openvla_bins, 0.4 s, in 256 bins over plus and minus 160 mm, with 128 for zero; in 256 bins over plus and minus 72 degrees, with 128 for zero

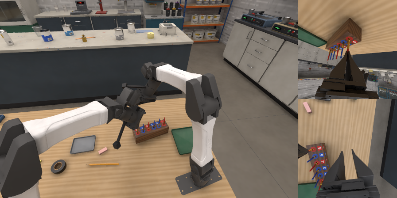R -81 24 729, -43 62 66, -38 -78 49, 25. L -60 139 666, 37 28 88, -79 -40 46, 4. Camera 1503, 0 -75 -66

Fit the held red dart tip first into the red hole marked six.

128 128 128 128 128 128 86 128 134 134 127 127 129 0
